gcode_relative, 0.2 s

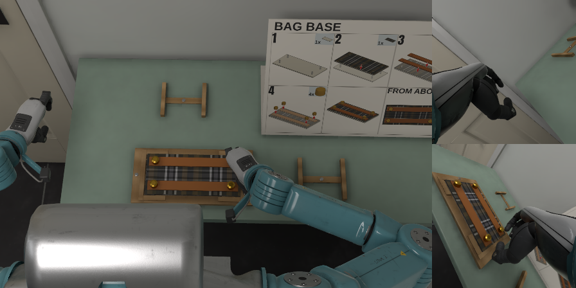R 395 -155 67, 5 0 -100, 91 42 4, 19, tips 17 23 106, 17 70 108, 6 44 74. L 504 274 119, 41 -7 -91, -89 16 -42, 19, tips 17 -23 106, 17 -70 108, 6 -43 74. Base. Camera -52 -124 1310, 39 2 -92, 3 -100 -1

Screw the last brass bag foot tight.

T1 G91 G1 X14.8 Y-31.4 Z18.8 A0.2 B-6.8 C0.0 S19.0
T2 G91 G1 X0.0 Y0.0 Z0.0 A0.0 B0.0 C0.0 S18.8
